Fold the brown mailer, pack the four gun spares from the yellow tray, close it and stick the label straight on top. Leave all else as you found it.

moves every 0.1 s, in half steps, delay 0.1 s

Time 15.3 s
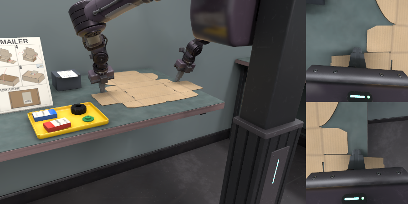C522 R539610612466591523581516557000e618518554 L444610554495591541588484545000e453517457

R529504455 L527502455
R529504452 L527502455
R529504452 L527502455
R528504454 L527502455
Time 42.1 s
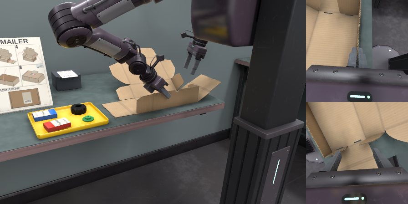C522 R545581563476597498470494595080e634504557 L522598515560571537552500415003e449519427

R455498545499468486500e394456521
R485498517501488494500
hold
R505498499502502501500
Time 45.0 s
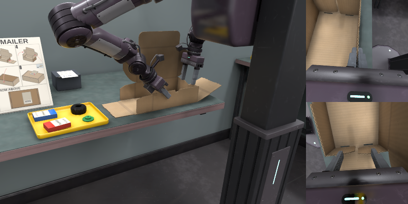C522 R546593554487599493448499585070e625503560 L521598515560571537553500415003e449519427

hold
R504520498
hold
hold
hold
hold
hold
L500500500500500500517
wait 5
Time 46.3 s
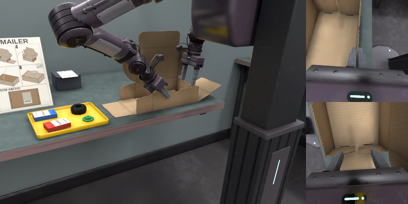C522 R546593554487599493448499585069e625503560 L521598515560571537553500415010e449519428

L500496500
L479474488
L454446472500498500496
L432442469494486494500
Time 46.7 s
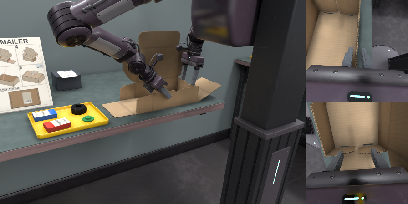C522 R546593554487599493448499585069e625503560 L520596514560571537553500415020e449517426

L423456477487472487490
L421474488483462485500
L423486496479456485489
L426494503477454484500
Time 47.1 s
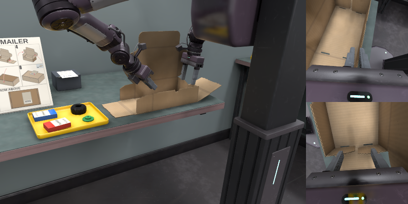C522 R546593554487599493448499585069e625503560 L503586509557570542567489427009e446506413

L427498505479454485495
L428504511480452483500
L430510516480452483500
L434516526480452486500
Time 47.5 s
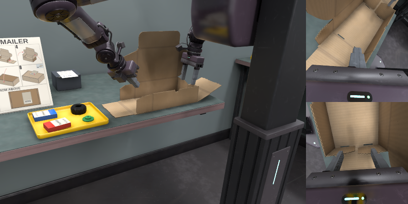C522 R546593554487599493448499585069e625503560 L487585510549571550586470458000e446501408

L436524534480452486500
L436530541481452484500
L437534547482452487500
L446540556483458485500e501536549
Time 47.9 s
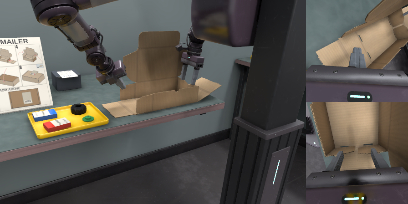C522 R546593554487599493448499585069e625503560 L472590517539574555589455497000e446505411

L455542568487466483500
L481536570495482481500
L514528562504500477500
L537516531510508476500
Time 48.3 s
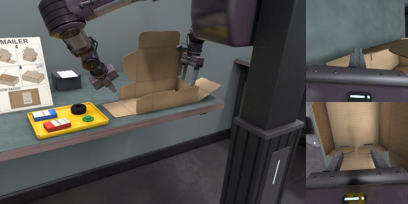C522 R546593554488599493448499585069e625503560 L463599531535574557580444523000e447514424

L551508496510510476500
L557504467501504491500
L566502451491496511500
L581502462486490527500
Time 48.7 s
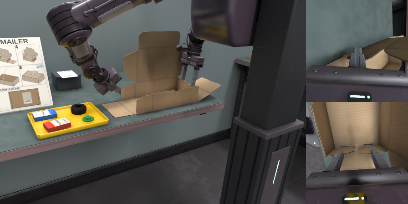C522 R546593554488599493448499585069e625503560 L471602531548565558572433516000e449518426

L590504482483486536500
L583502510484482542500e508522526
L575504531488482544500e517540557
L557502548491484539500
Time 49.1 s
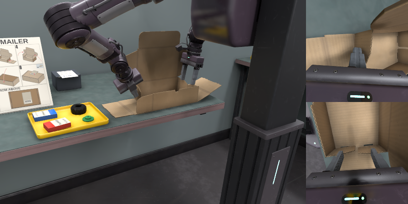C522 R546593554487599493448499585069e625503560 L488602527524581554584455531000e450519423

L538502557491486532500
L520500556493490524500
L506500548497494517500
L500500528
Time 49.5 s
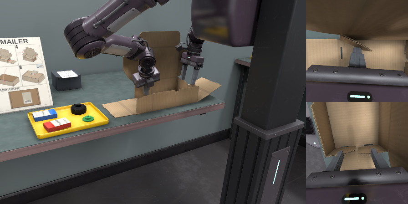C522 R546593554487599493448500585069e625503560 L497603538498587549588478542000e456529439

L499498506
L493496473503504490500
L487496436506510478500
L468494425509516466500
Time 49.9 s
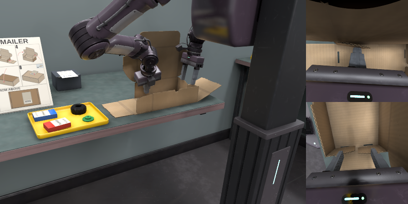C522 R546593554487599493448499585069e625503560 L497603539498587550588478542000e457529440

L448492434510518459500e463436410
L445478437506514462500
L449460433500510469500
L467454422493506480500
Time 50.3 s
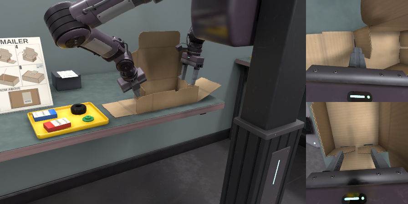C522 R546593554487599493448499585069e625503560 L487600524526581553583453530000e449516420

L485458412488502488500
L503474402488500493500
L515492400491500495500
L533512410492500498500
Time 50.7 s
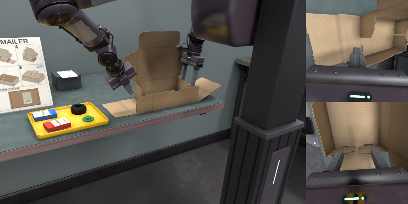C522 R546593554487599493448499585069e625503560 L482592505536580547578446532000e447502406

L546526427494500499500
L552536471
L552540519498500499500
L524526554497500501500
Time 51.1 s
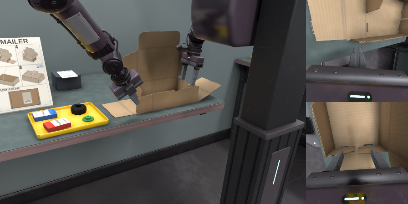C522 R546593554487599493448499585069e625503560 L491597490537582544577446534000e448497400

L492506572495500501500
L487494581493500500500e494544564
L503490585490498501500
R505520499 L530490578486498503500
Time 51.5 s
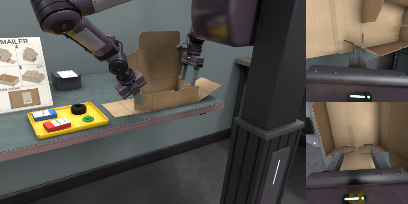C522 R546593554487599493448499585069e625503560 L493600504537583541577448536000e448509411

L558492563482498503500
L572494536481498505500
L574494512483498506500
L564498494486500503500
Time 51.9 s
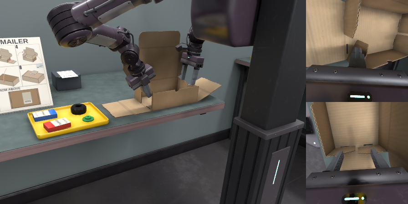C522 R546593554487599493448499585069e625503560 L503598517535589531578454543000e450520429

L546500485492500502500
L526500488
L510500494498500499500
L507500497
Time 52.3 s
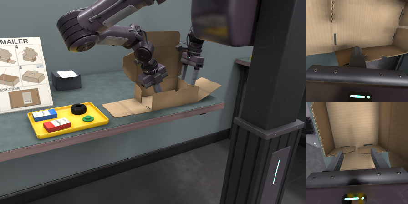C522 R546593554487599493448499585069e625503560 L513598515532591525578459547000e452523435

hold
hold
L472500509507502497500
L438502514514502497500
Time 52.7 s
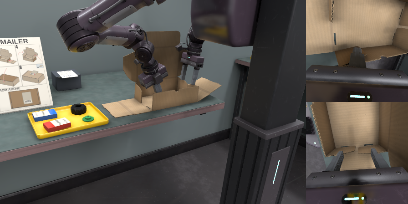C522 R546593554487599493448500585069e625503560 L512598516533591525578459546000e452523435

L417502499516500496500
L422500479518504497514
L440492476516516505500
L461482484511530513532
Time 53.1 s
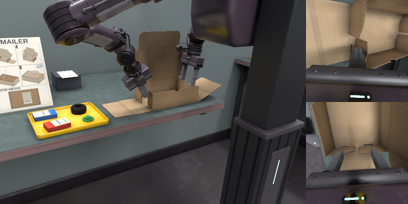C522 R546593554487599493448499585069e625503560 L496598514535587535579452538000e449517424

L480472498505540519500e487478518
L491470507500544523537
L496468511501546526500
L497470510501546526520
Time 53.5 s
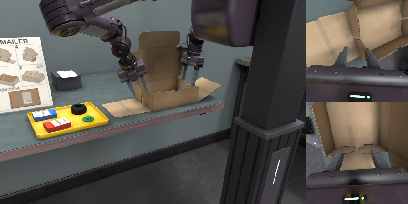C522 R546593554487599493448499585069e625503560 L491592514532591528593464510049e446512425

L498474511500546523500
L500480512500548523507
L502486513501548522500
L506490513500550519503
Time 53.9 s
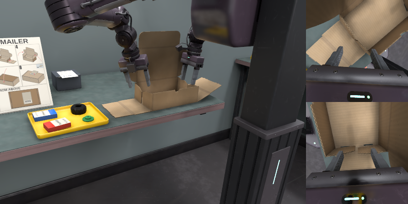C522 R546593554487599493448499585069e625503560 L491587516523595519595482475069e446511435

L508494514501550517500e500480551
L509498512501550514500e498472550
L510502515501550514500e502474552
L511504513501550514500e504476551
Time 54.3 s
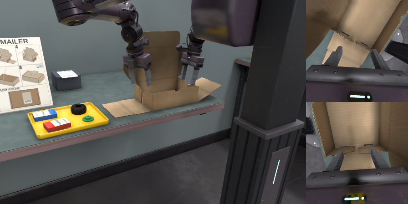C522 R546593554487599493448499585069e625503560 L492586519518598512580493440072e446508445

L512504514502550513500e505472550
L511504513500546512500e507476546
L507502509500530507500e508488530
hold
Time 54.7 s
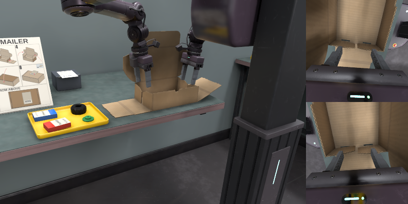C522 R546593554487599493448499585069e625503560 L494587522512599508554500416072e447502456

hold
hold
L500522500
L498540499
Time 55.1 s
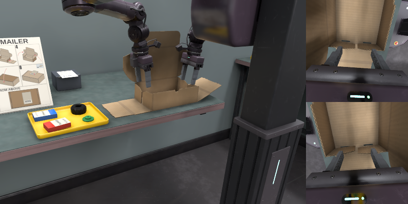C522 R546593554487599493448499585069e625503560 L494587522512599508553500415072e447502457

L501538498
R505514499499500497496 L500526500
R509480501497506501500 L501520498
R516446505493514503478 L501520498
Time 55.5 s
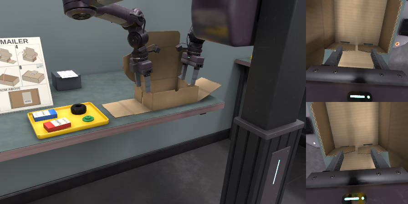C522 R546592554487599493448499586070e625503560 L494593522512599508553500415072e448504457

R527438514490528508500
R544456517486540512468
R552470519482548515500
R552474522481550517481
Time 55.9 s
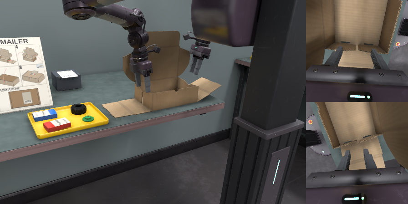C522 R554581557478597489470504595029e638499557 L494593522512599508553501415071e448504457

R552478522481548517500
R552484522481548517492
R552492522479546516500
R552502522476544516495
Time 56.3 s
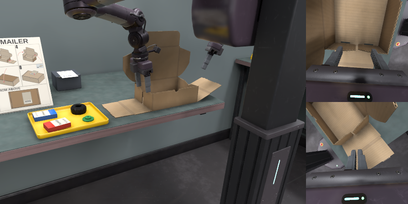C522 R566577562461591487506517598005e657495547 L494593522512599508553501415071e448504457

R554514523474544517500
R556526524474544517500
R557536525473542519500
R557542525470542519500
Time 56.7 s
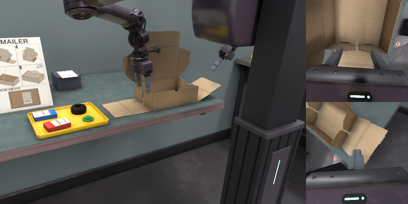C522 R578581567445582485534538586000e668490537 L494593522512599508553501415071e448504457

R557550525471540518500
R552560522474536517500
R532578512481526512500
R505588503490514506500
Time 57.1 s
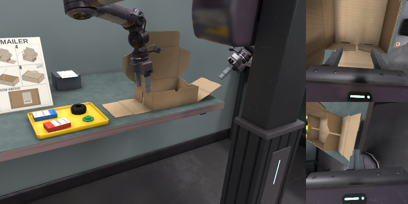C522 R590593572431571486549560563000e671490534 L494593522511599508553501415071e448504457

R472568497492506498500
R445536495490502494500e464534530
R438498495492500493500
R444470492494500494500
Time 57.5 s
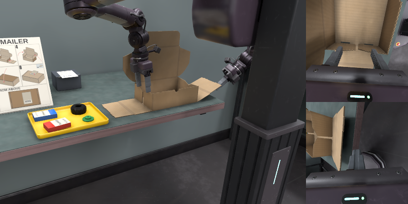C522 R583606572431570484552564556000e664500539 L494593522512599508553501415071e448505457

R457448486
R466436482498500499512
R462434477497498505500
R456440476494496510539
